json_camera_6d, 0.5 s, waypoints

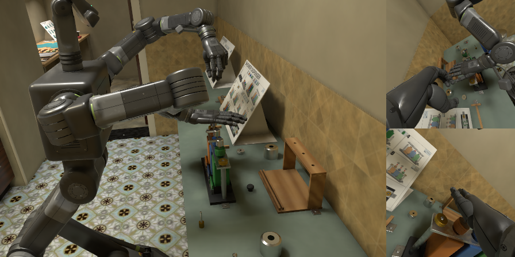R 103 22 1128, 52 78 34, 85 -43 -31, 30, tips 56 104 74, 26 143 97, 4 153 102, -18 144 98, -40 123 85. L 73 -196 1151, 7 90 43, -37 -38 85, 36, tips 15 -21 124, 24 -72 126, 7 -73 125, -10 -40 66, -22 -39 59. Base. Camera 1470, -7 -90 -43
{"right": {"position": [0.103, 0.022, 1.128], "rotation": [0.094, -0.451, 0.888, 0.846, -0.434, -0.310], "gripper": 0.030, "thumb": [0.056, 0.104, 0.074], "index": [0.026, 0.143, 0.097], "middle": [0.004, 0.153, 0.102], "ring": [-0.018, 0.144, 0.098], "little": [-0.040, 0.123, 0.085]}, "left": {"position": [0.073, -0.196, 1.151], "rotation": [-0.927, 0.218, -0.306, -0.369, -0.379, 0.848], "gripper": 0.036, "thumb": [0.015, -0.021, 0.124], "index": [0.024, -0.072, 0.126], "middle": [0.007, -0.073, 0.125], "ring": [-0.010, -0.040, 0.066], "little": [-0.022, -0.039, 0.059]}, "base": [0.000, 0.000, 0.000]}

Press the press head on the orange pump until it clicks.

{"right": {"position": [0.104, 0.037, 1.136], "rotation": [0.092, -0.451, 0.888, 0.847, -0.433, -0.308], "gripper": 0.030, "thumb": [0.056, 0.104, 0.074], "index": [0.026, 0.143, 0.097], "middle": [0.004, 0.153, 0.102], "ring": [-0.018, 0.144, 0.098], "little": [-0.040, 0.123, 0.085]}, "left": {"position": [0.073, -0.197, 1.151], "rotation": [-0.927, 0.217, -0.307, -0.369, -0.378, 0.849], "gripper": 0.036, "thumb": [0.015, -0.021, 0.124], "index": [0.024, -0.072, 0.125], "middle": [0.007, -0.073, 0.125], "ring": [-0.010, -0.040, 0.066], "little": [-0.021, -0.039, 0.059]}, "base": [0.000, 0.000, 0.000]}
